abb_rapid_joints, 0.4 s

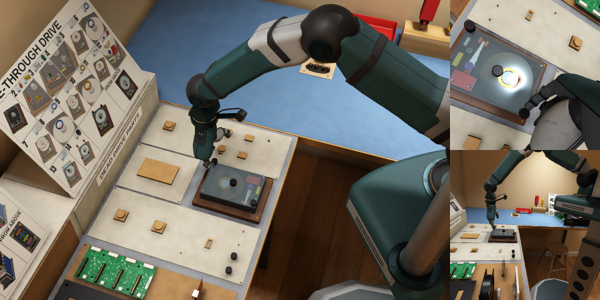R joints -45 58 83 40 -80, 460 361 86, 34 -50 -80, -46 65 -60, 50, tips 15 3 124, 15 93 125, 6 44 74. Torso joints 740. Base. Camera -339 606 1145, 59 -19 -79, -31 -95 0
MoveAbsJ [-45.3,57.5,83.1,39.8,-79.7], vmax, fine, tool0;
g_MoveTo 49.7;
Set_thumb [15.0,3.4,124.0];
Set_index [15.2,92.7,125.3];
Set_middle [6.2,43.5,74.3];
Set_torso [740.4];
Set_base [0.0,0.0,0.0];

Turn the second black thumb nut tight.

MoveAbsJ [-43.3,57.5,83.2,39.5,-27.3], vmax, fine, tool0;
g_MoveTo 46.3;
Set_thumb [15.0,3.1,124.0];
Set_index [15.0,84.6,125.9];
Set_middle [6.2,43.7,73.7];
Set_base [0.1,0.0,0.0];
